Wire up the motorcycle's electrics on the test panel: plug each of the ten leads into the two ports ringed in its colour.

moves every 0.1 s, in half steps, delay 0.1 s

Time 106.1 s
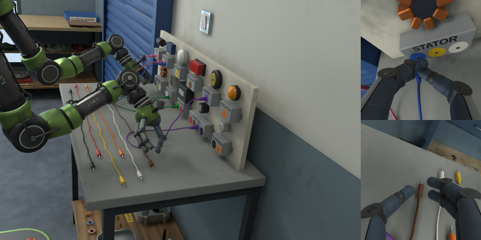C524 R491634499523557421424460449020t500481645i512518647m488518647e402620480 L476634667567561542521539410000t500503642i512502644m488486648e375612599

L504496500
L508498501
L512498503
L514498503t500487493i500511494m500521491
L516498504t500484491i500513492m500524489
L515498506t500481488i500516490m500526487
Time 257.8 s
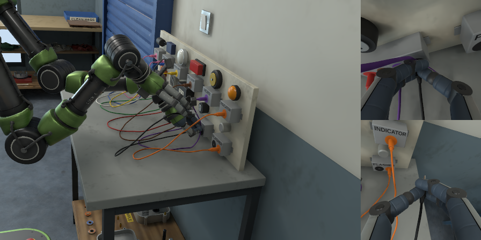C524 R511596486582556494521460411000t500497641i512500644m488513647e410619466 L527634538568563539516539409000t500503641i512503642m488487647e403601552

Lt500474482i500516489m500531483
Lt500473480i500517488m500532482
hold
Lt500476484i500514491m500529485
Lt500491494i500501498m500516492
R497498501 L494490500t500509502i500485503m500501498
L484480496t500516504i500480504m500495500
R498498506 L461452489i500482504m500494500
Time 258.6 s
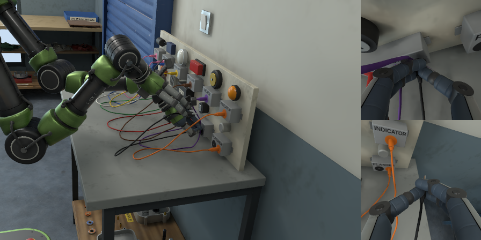C524 R512596486582557494521460411000t500497641i512500644m488513647e410619466 L527633538568563539516539409003t500510643i512492644m488486646e402601552

R497498512 L433420484i500490503
R498496527500498500500 L409384485i500496501
R502496544500496500500 L392360489m500499500
R506500561500490500500 L381352506500496500500
R510506571500486500500 L372360530500492500500m500501500
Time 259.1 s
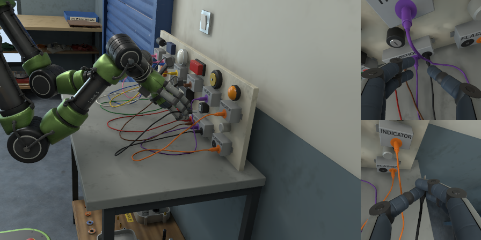C524 R512596492582557495523460411000t500497641i512500644m488513647e411619468 L510612535568562538516539409020t500519645i512482647m488482646e394607551

R513516574500482500500 L366388565500486500500
R517524571500478500500 L365424601503480499500
R518536563500476500500 L366458630503472499500
R520546553500474500500 L370482646503464499500
R519556544500474500500 L376496653503458497500
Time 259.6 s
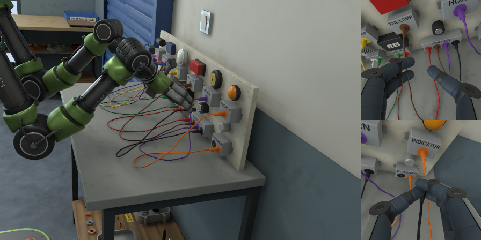C524 R516602506582557507535460416000t500497641i512500644m488513647e413618470 L485597554563561548528539412019t500519645i512482647m488482646e383614557

R521564534500474500500 L380504655503454497500
R523570524501476498500 L381506653505452498500
R523574518501480498500 L383506653503450497500
R523576513500484500500 L382506655505450498500
R524576510500490500500 L381508657503452497500
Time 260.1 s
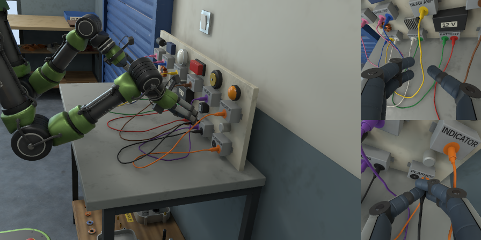C524 R521616511580557520548460422000t500497641i512500644m488513647e411618469 L461598585546559566555539426019t500519645i512482647m488482646e367621564

R526576510 L381508657503456497500
R526576510 L380508659503460497500
R526568510 L379512656503468499500
R526558510 L380520655504476500500
R524542510 L390528641
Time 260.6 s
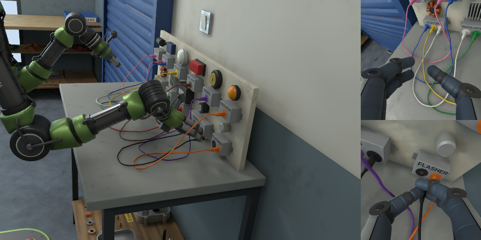C524 R526629513579557522550460423000t500497641i512500644m488513647e411619469 L440600614531558576571539441019t500519645i512482647m488482646e355623568

R520524508 L403536623503492499500
R515510506 L425536595
Rm500484493 L446530565
L467520539
L482512519
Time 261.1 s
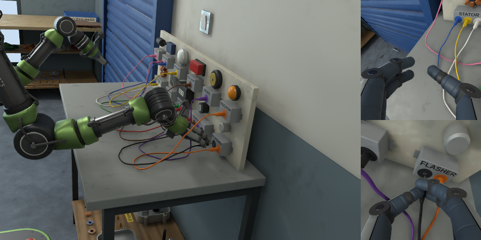C524 R530634515579557522550460423000t500497641i512500644m488513647e413618470 L424606635527557578574539445019t500519645i512482647m488482646e342624565

hold
L495502502
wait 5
R499500497 L499498497
hold
hold
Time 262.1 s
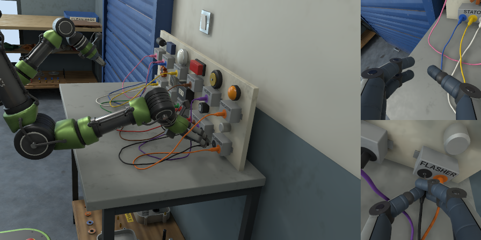C524 R530634515579557521550460423000t500497641i512500644m488513647e413618470 L423607637527557578574540445019t500519645i512482647m488482646e341624564

hold
R501498503498502506500
R506496507495504513500
R510496508
R512496507497504507500
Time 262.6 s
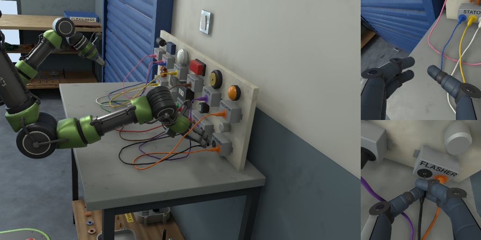C524 R531634515577561519550461423000t500497641i512500644m488513647e416616471 L423607637527557578574540445019t500519645i512482647m488482646e341624564

R511498504
R509498504
hold
R502498501
Rt500513493i500490494m500481491
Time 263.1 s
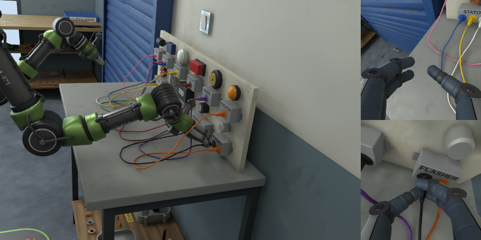C524 R532634516576562518550461423000t500497641i512500644m488513647e418616471 L423607637527557578574540445019t500519645i512482647m488482646e341624564

Rt500516491i500487493m500478490
Rt500520488i500485491m500475488
Rt500523485i500483489m500473486
Rt500525482i500481487m500470483
Rt500527481i500481487m500469483
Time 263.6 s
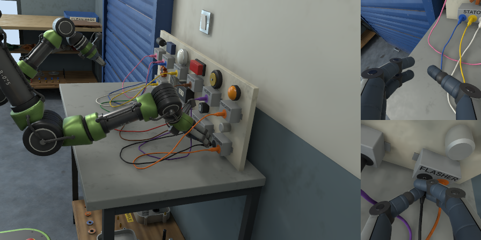C524 R533634516576562518550461423000t500497641i512498643m488513647e418616472 L423607637527557578574540445019t500519645i512482647m488482646e341624564

hold
R501498498500500500500t500526481
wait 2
R504498500
R508498501
R512498503
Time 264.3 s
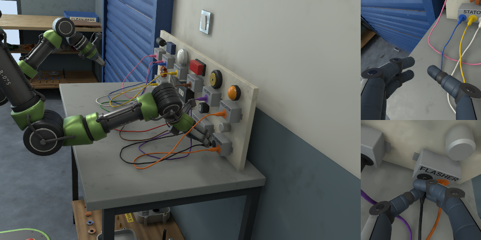C524 R533634516576562518550461423000t500497641i512497643m488513647e419615472 L423607637527557578574540445019t500519645i512482647m488482646e341624564

R516498504
R517498505
R518500503
R520498504
R522498504
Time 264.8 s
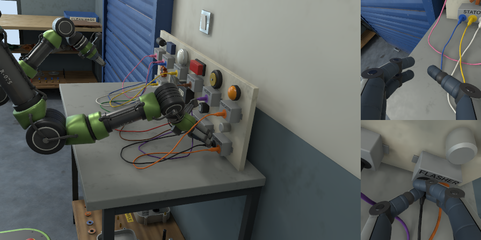C524 R534634517576563518551461423000t500497641i512497642m488512646e420615472 L423607637527557578574540445019t500519645i512482647m488482646e341624564

hold
hold
hold
hold
hold
hold
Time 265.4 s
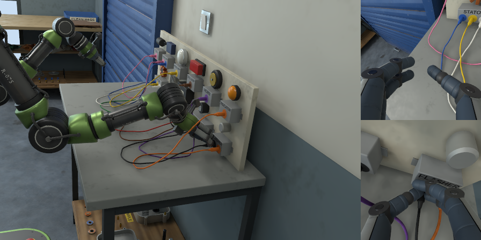C524 R536634517576563518551461423000t500496641i512496642m488511645e422614473 L423607637527557578574540445019t500519645i512482647m488482646e341624564

hold
hold
R503498499t500526482i500485489m500473486
R496498499t500514492i500496496m500483493
R494498498t500495501i500513502m500499499
R493500497501500498500t500486503i500521504m500507501
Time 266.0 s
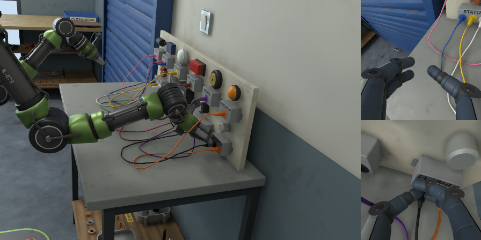C524 R536634517576562518550461423000t500496642i512497642m488511645e422614473 L423607637527557578574540445019t500519645i512482647m488482646e341624564

R487502495501498496500t500485504m500508501
R480502492503496493500t500489503i500516504m500508501
R475502488504496491500i500512504m500503501
R471502486504496489500i500506502
Ri500501500m500499500
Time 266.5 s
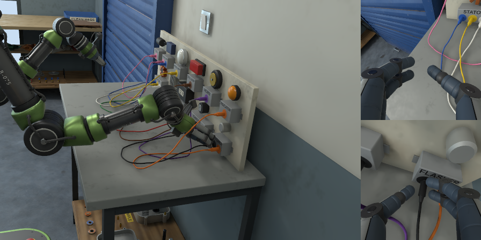C524 R534634516578560520550460423020t500482645i512518647m488519646e418616471 L423607637527557578574540445019t500519645i512482647m488482646e341624564

R487500495502498494500i500498499
R494498498
Ri500499500
hold
hold
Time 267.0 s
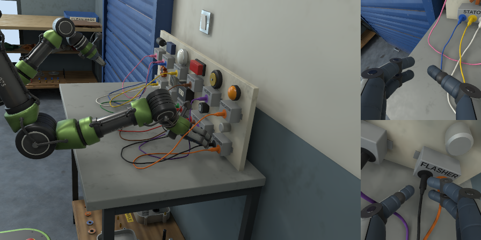C524 R531634515579557522550460423020t500481645i512518647m488518647e414617470 L423607637527557578574540445019t500519645i512482647m488482646e341624564

Rt500504500i500495500m500495500
hold
Rt500504500i500495500m500495500
Rt500504500i500495500m500495500
Rt500504500i500495500m500495500
Rt500504500i500495500m500495500
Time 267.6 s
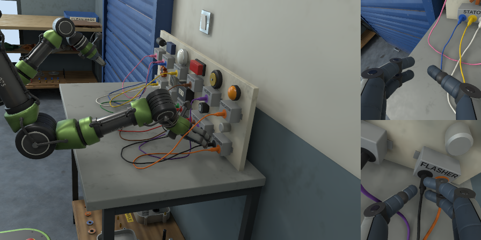C524 R531634515579557522550460423008t500487645i512512647m488512647e414617470 L423607637527557578574540445019t500519645i512482647m488482646e341624564

Rt500504500i500495500m500495500
Rt500504501i500494500m500499500
Rt500504500i500494499
Rt500505500i500494500
R500500500t500506500i500495500
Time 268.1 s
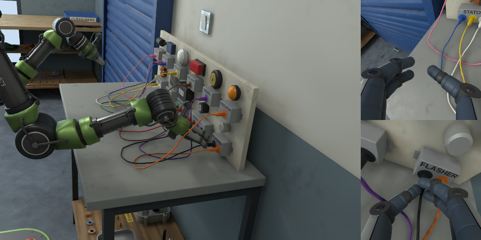C524 R531634515579557522550460423000t500493646i512503647m488510647e414617470 L423607637527557578574540445019t500519645i512482647m488482646e341624564

R502500501t500507497i500495498m500493498
R506500502t500521487i500483490m500480491
R509500504t500533476i500473483m500470484
R511498504t500534473i500471481m500468481
R513498505t500532475i500473482
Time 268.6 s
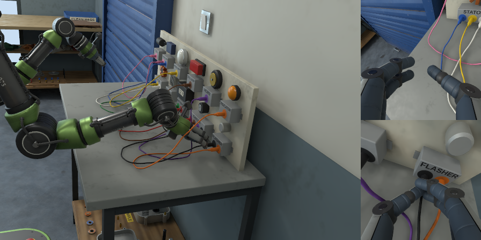C524 R531635515579557522550460423000t500498644i512498645m488509647e415617470 L423607637527557578574540445019t500519645i512482647m488482646e341624564

R515496506i500478484
Ri500481486m500467481
hold
R510496502501500498500
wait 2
R503498499
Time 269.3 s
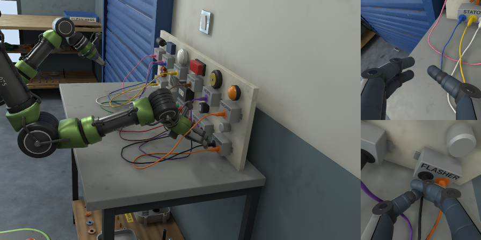C524 R532635516579558522551460423000t500498643i512493643m488510647e416617470 L423607637527557578574540445019t500519645i512482647m488482646e341624564

R494498498
R493498497
R493498497
R499498497t500528479i500483488m500468482
R504498501t500524484i500487491m500472485
